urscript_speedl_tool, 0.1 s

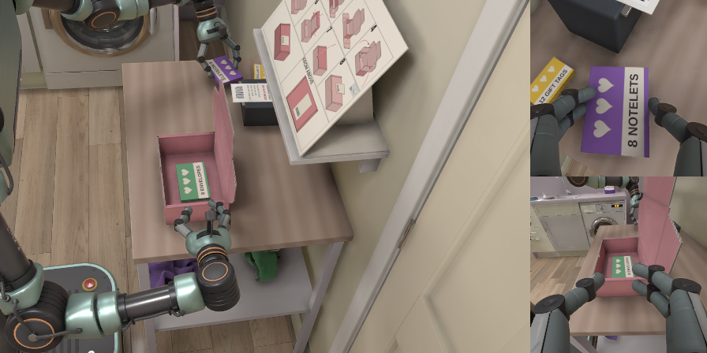R -36 1007 742, -20 31 93, 98 0 21, 33, tips 0 -26 146, 12 24 147, -12 24 147. L -13 1119 1356, 34 84 -42, -84 7 -54, 68, tips 0 44 145, 12 -36 146, -12 -46 146. Base. Camera 1967, 8 76 64, 99 -10 0

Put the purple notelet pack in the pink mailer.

speedl(in_tool([0.000, 0.000, 0.000, 0.00, 0.00, 0.00]), a=5) # right
rq_move(190) # right
set_thumb([0.000, 0.000, 0.000]) # right
set_index([0.000, 0.000, 0.000]) # right
set_middle([0.000, 0.000, 0.000]) # right
speedl(in_tool([0.003, -0.001, -0.006, 0.00, 0.00, 0.00]), a=5) # left
rq_move(149) # left
set_thumb([0.000, 0.009, 0.000]) # left
set_index([0.000, 0.000, 0.000]) # left
set_middle([0.000, 0.000, 0.000]) # left
set_base([0.000, 0.000, 0.00])
